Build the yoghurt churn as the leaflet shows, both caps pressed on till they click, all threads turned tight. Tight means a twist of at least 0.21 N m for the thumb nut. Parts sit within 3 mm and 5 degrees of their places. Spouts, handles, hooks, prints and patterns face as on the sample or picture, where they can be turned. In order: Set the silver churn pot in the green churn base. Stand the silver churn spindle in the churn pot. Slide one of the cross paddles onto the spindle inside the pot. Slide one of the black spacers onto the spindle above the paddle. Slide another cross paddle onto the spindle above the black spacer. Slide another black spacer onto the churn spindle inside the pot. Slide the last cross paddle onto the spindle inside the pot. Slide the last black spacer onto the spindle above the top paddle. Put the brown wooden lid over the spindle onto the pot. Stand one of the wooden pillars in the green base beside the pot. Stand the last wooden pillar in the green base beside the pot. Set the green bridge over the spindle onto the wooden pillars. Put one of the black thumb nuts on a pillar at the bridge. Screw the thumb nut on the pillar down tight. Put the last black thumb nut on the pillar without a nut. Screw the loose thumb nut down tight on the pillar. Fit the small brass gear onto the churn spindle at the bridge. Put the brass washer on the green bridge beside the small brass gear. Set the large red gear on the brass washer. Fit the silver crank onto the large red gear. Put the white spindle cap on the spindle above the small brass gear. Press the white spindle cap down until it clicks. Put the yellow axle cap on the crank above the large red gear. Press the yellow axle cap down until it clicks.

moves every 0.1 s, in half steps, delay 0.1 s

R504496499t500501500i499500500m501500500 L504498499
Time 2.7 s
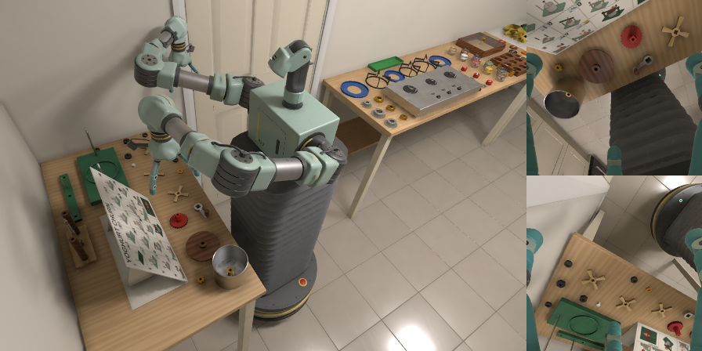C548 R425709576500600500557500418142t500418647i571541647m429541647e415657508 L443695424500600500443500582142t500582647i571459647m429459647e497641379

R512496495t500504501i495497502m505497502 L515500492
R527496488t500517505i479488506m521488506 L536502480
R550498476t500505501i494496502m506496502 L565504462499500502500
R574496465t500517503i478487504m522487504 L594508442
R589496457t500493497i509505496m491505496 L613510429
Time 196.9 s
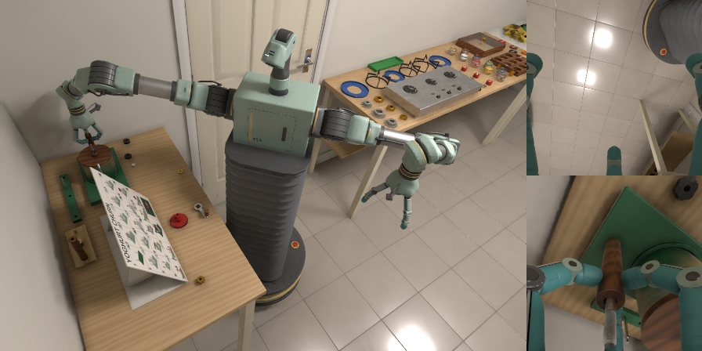C548 R333750515500600500556500417021t500478633i514508633m485508633e385653487 L620709415500600500403500522142t500582647i571459647m429459647e667682457

Rt500496500i503502500m497502500
Rt500489501i512507500m488507500
Rt500487506i519510509m482511509
Rt500487509
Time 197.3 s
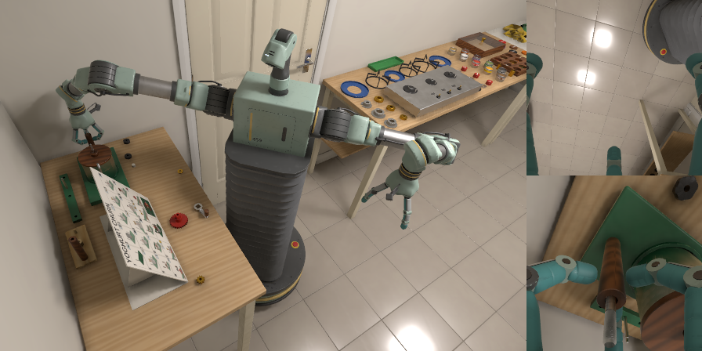C548 R333750515500600500556500417036t500471633i521512633m479512633e385653487 L620709415500600500403500522142t500582647i571459647m429459647e667682457

hold
hold
Ri501501501m499501501
Rt500498501
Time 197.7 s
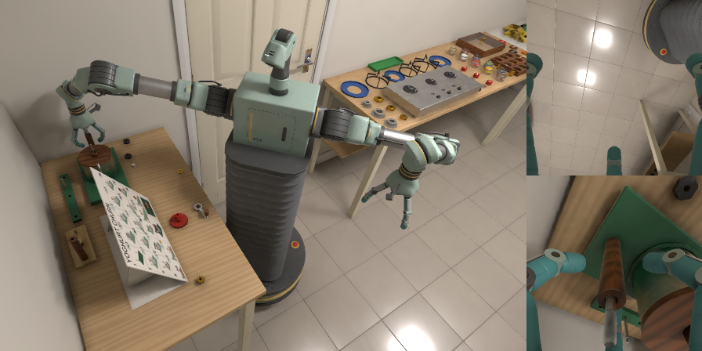C548 R333750515500600500556500417063t500461642i534519641m466519641e385653487 L620709415500600500403500522142t500582647i571459647m429459647e667682457

Rt500500499
Rt500499499
hold
R502494503
R502476503t500500501
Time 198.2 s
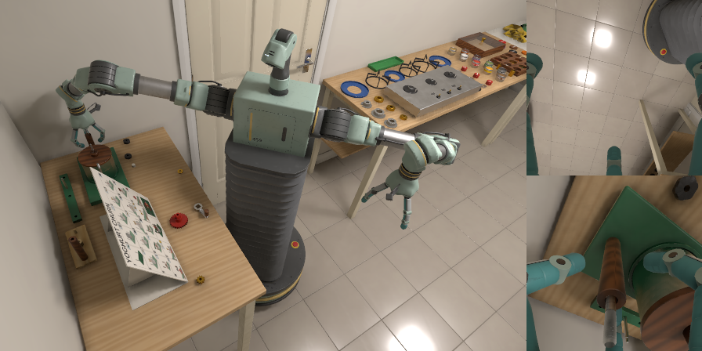C548 R333750515500600500556500417064t500460641i535520642m465520642e385653487 L620709415500600500403500522142t500582647i571459647m429459647e667682457

R501452502
R503416501
R502388499e524440489
R505376497500498500500e529432490
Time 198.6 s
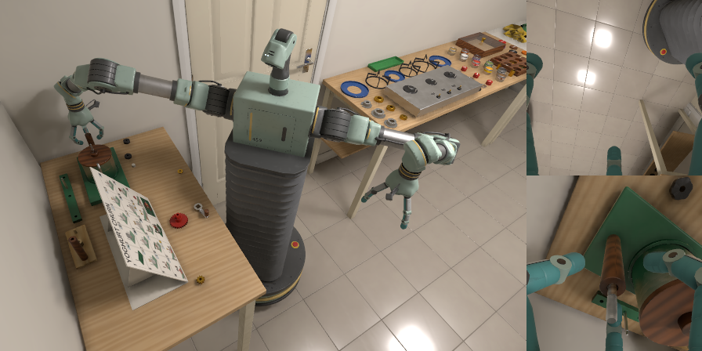C548 R333744515500600500556500417064t500460642i535520642m465520642e386650486 L620709415500600500403500522142t500582647i571459647m429459647e667682457

R506380490500494500500
R512406468500490500500
R517432442499488498500
R523456411499488498500
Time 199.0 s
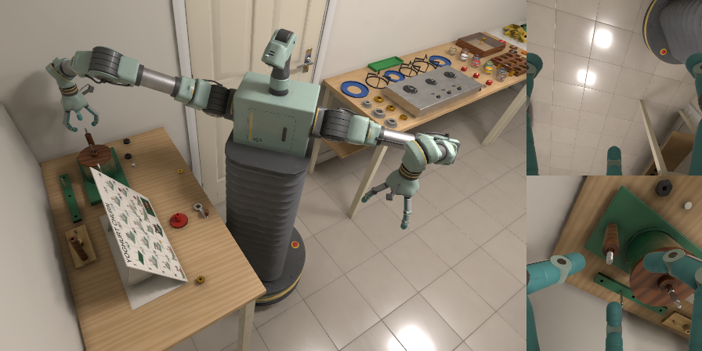C548 R333725514500600500558500419064t500460642i535520642m465520642e391639484 L620709415500600500403500522142t500582647i571459647m429459647e667682457

R529470389500486500500
R533476377500486500500
R535478372500486500500
R535478372499486498500
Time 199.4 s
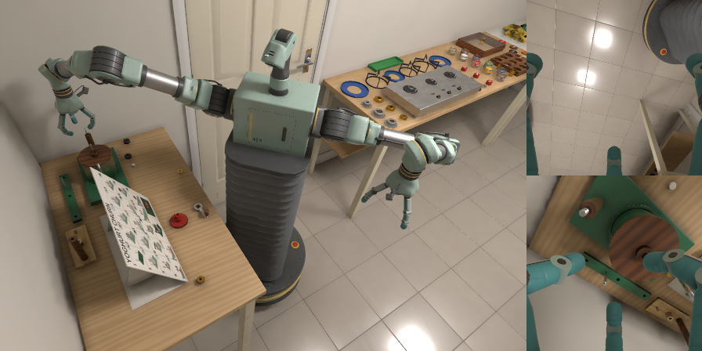C548 R337719497500600500564500423064t500460642i535520642m465520642e397634472 L620709415500600500403500522142t500582647i571459647m429459647e667682457

R535478372500486500500e550484423
R535478372500486500500
R535476372500486500500
R535478372499486498500
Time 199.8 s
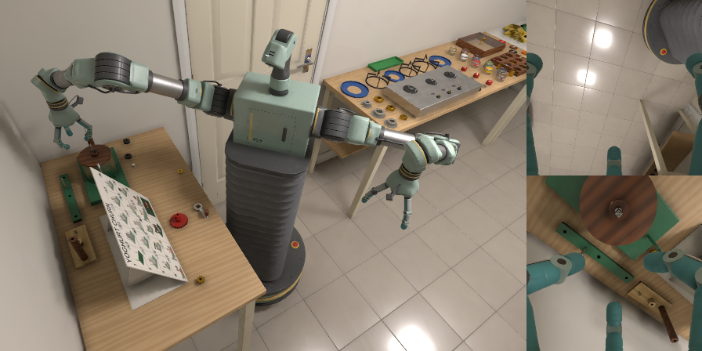C548 R343716476500600500570500429064t500460642i535520642m465520642e406631459 L620709415500600500403500522142t500582647i571459647m429459647e667682457

R533478373499486498500
R534482374499486498500
R532486375500488500500
R534492374500488500500e541516447
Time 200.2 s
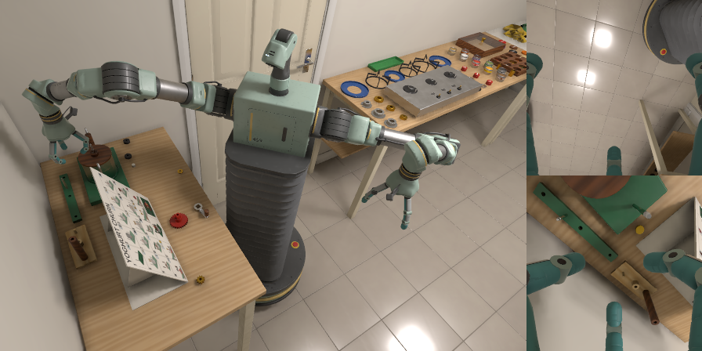C548 R348713455500600500575500434064t500460642i535520642m465520642e414631448 L620709415500600500403500522142t500582647i571459647m429459647e667682457

R533496373498486501500e538520450
R533498373498486501500
R532500375497486499500
R532508378499488498500
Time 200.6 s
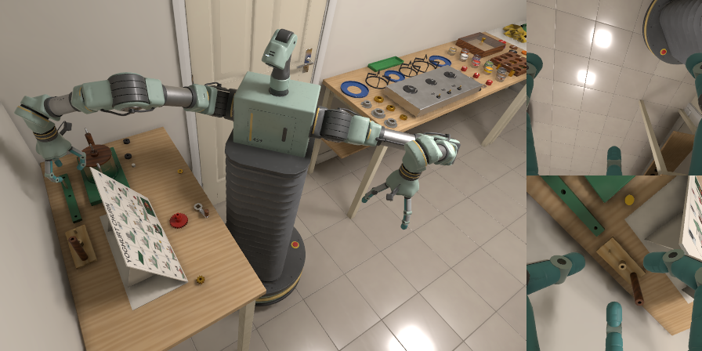C548 R354712434500600500580500440064t500460642i535520642m465520642e421634439 L620709415500600500403500522142t500582647i571459647m429459647e667683457

R530516384499488498500
R529534386500486500500
R529546389498486501500
R528558392498486501500
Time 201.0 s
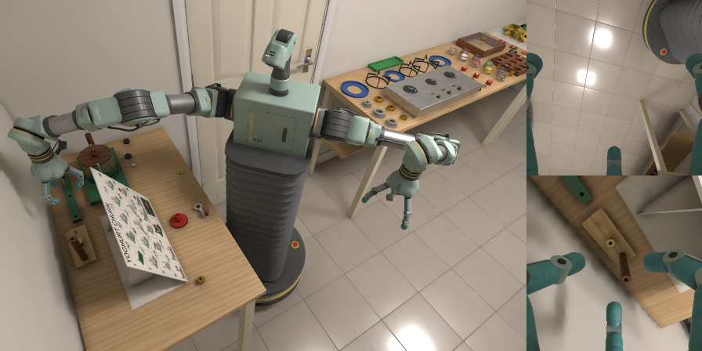C548 R359714414500600501584500446064t500460642i535520642m465520642e425641432 L620709415500600500403500522142t500582647i571459647m429459647e667683457

R526562397497488499500
R521564416499488498500
R515564441499490498500e489564488
R510560469498492501500e490546490
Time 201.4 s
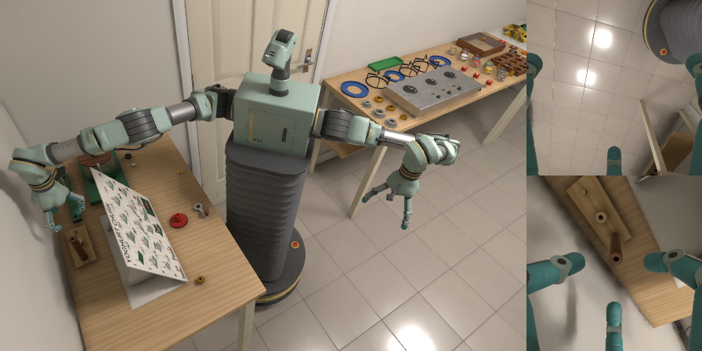C548 R363724396500600500588500453064t500460642i535520642m465520642e425653426 L620709415500600500403500522142t500582647i571459647m429459647e667683457

R504554486
R501536497
R501518502
hold
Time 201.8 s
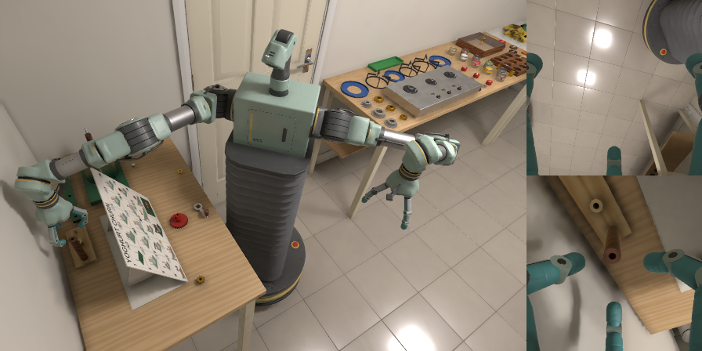C548 R364734392500600500590500456064t500460642i535520642m465520642e424659425 L620709415500600500403500522142t500582647i571459647m429459647e667683457

hold
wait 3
R498498504
hold
hold
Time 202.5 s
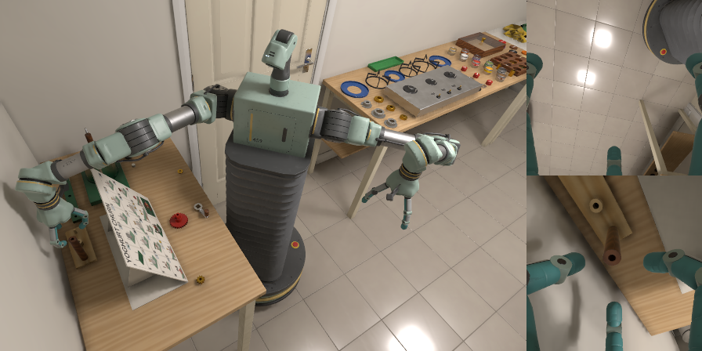C548 R364734392500600500590500456064t500460642i535520642m465520642e425659425 L620709415500600500403500522142t500582647i571459647m429459647e667683457

hold
hold
R499518505t500504496i495498494m505497494
R497540506t500505493
R497568506t500505494i496498494m504498494
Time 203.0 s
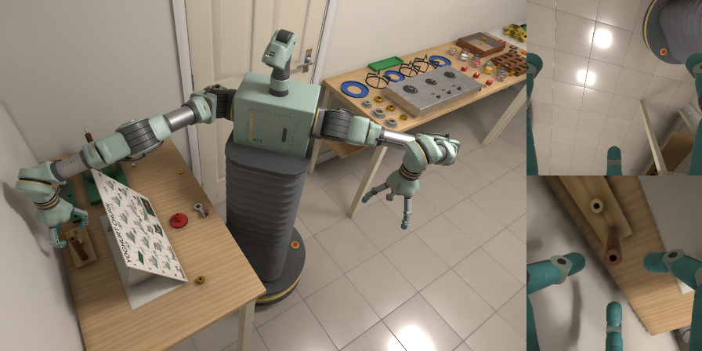C548 R364735392500600500590500456062t500461642i534519641m466519641e424660425 L620709415500600500403500522142t500582647i571459647m429459647e667683457

R498580504i496498495m504498495
R499576503t500501499i496497497m504498497
R499562503t500501499i496497498m504498498
R498542504500500500500t500501498i497498499m504498499
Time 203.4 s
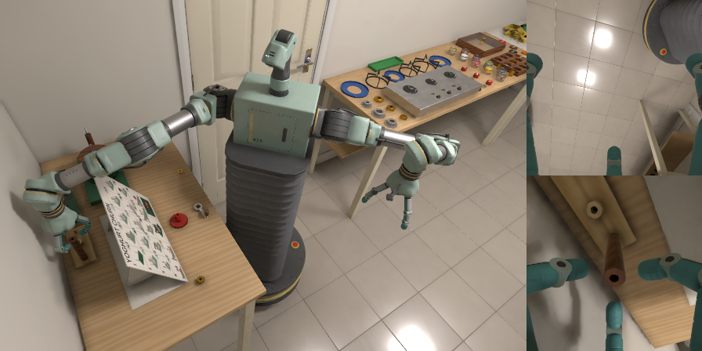C548 R364747392500600500590500456050t500466636i528516634m472516634e423667424 L620709415500600500403500522142t500582647i571459647m429459647e667683457

R499524503t500503497i495497499m505497499
R500512504t500504498i495497500m505497500
Rt500504499i495497500m505497500
Rt500503500i496497500m504497500
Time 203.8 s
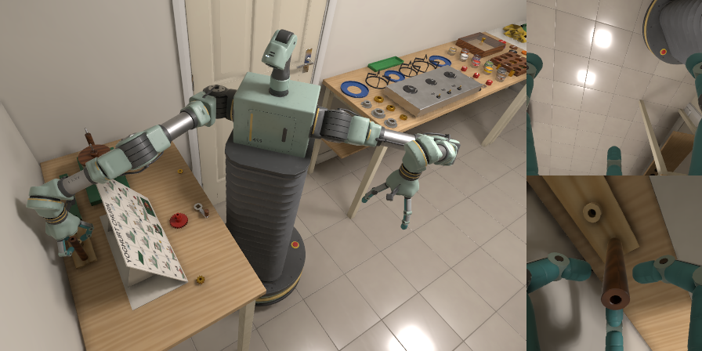C548 R363753392500600500590500456040t500468633i523513633m477513633e422672424 L620709415500600500403500522142t500582647i571459647m429459647e667683457

Rt500502500i495497500m505497500
Rt500506500i495497500m505497500
Rt500506500i495498500m505497500
Rt500506500i495497500m505497500
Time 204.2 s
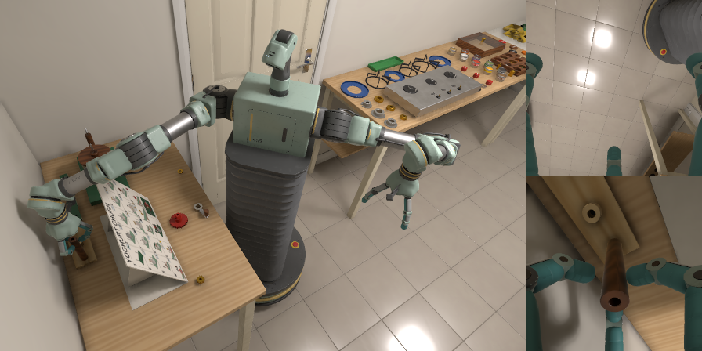C548 R363753392500600500590500456030t500472633i518510633m482510633e422672424 L620709415500600500403500522142t500582647i571459647m429459647e667683457

Rt500505500i495497500m505497500
Rt500505500i495497500m505497500
Rt500502498i497498497m504498497
Rt500506495i491495492m509495492
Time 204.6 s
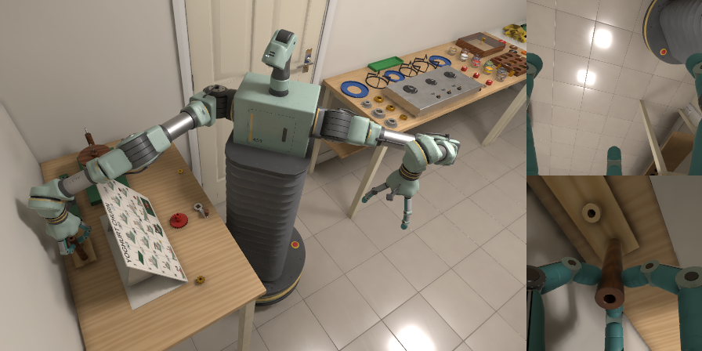C548 R363753392500600500590500456020t500478634i514508634m486508634e422672424 L620709415500600500403500522142t500582647i571459647m429459647e667683457

Rt500510492i485491487m515492487
Rt500512493i484491488m515491488
Ri485491488
Rt500511494
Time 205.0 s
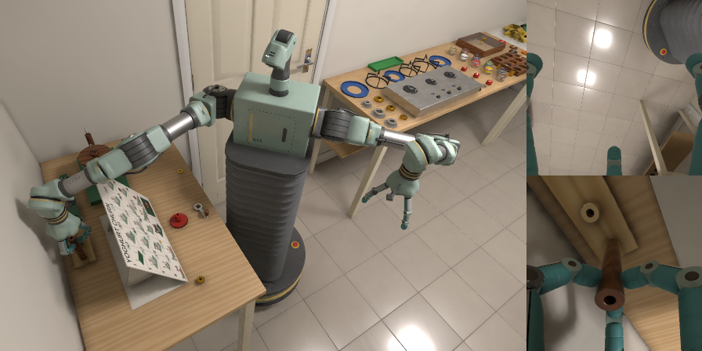C548 R363753392500600500590500456018t500479632i513508632m487507632e422672424 L620709415500600500403500522142t500582647i571459647m429459647e667683457

hold
R499486503
R499464503
R499430503
R501396502500498500500
R501376506500496500500
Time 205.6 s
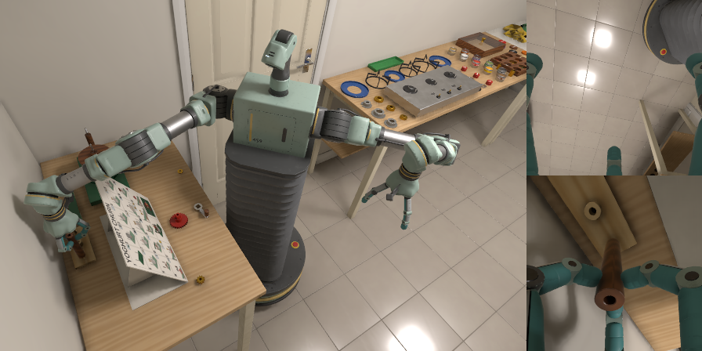C548 R363747392500600500590500456018t500479632i513508632m487507632e423669424 L620709415500600500403500522142t500582647i571459647m429459647e667683457

R501368511500492500500e501424513
R501374525500492500500e504418519
R502384543500492500500
R500394564500492500500
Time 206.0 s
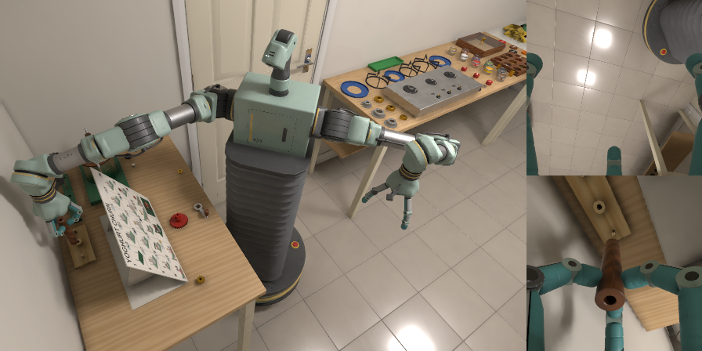C548 R363726394500600500591500459018t500479632i513508632m487507632e424656426 L620709415500600500403500522142t500582647i571459647m429459647e667683457

R498396582500492500500
R498396593502490499500
R498396598502490499500
R499396599502490499500
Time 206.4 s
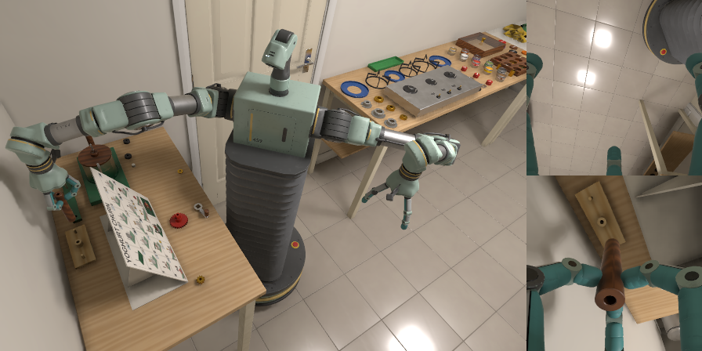C548 R363709406500600500593500464018t500479632i513508632m487507632e428640431 L620709415500600500403500522142t500582647i571459647m429459647e667683457

R498396598500490500500
R500396597500492500500e507418561
R500400597500492500500
R499414599502492499500
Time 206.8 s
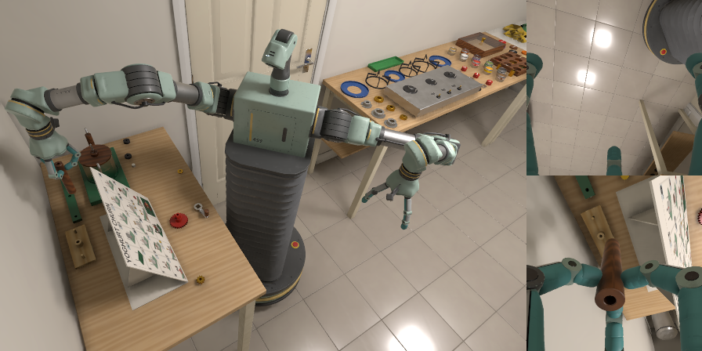C548 R363693422500600500595500469018t500479632i513508632m487507632e430626439 L620709415500600500403500522142t500582647i571459647m429459647e667683457

R499438602502492499500
R498470605502492499500
R498500605500492500500
R497532603500492500500
